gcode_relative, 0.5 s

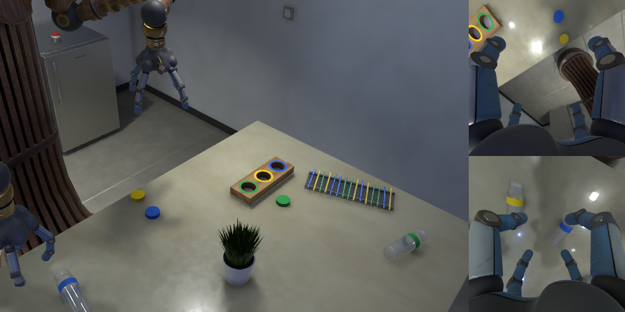R 719 -621 204, -1 1 -100, 62 79 0, 107, tips 0 -65 179, 62 0 179, 0 62 179, -62 0 179. L 697 24 399, 0 0 -100, 0 -100 0, 195, tips 0 110 179, 110 0 179, 0 -110 179, -110 0 179. Base. Camera 1527 -1055 1123, -36 73 -58, 88 47 6

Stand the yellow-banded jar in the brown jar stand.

T1 G91 G1 X-39.0 Y-89.6 Z-84.2 A0.2 B-0.2 C-12.5 S103.9
T1 M100 (thumb) 0.0 3.0 -0.9
T1 M100 (index) 4.5 0.0 0.2
T1 M100 (middle) 0.0 4.5 0.2
T1 M100 (ring) -4.3 0.0 0.1
T2 G91 G1 X-0.2 Y0.4 Z0.1
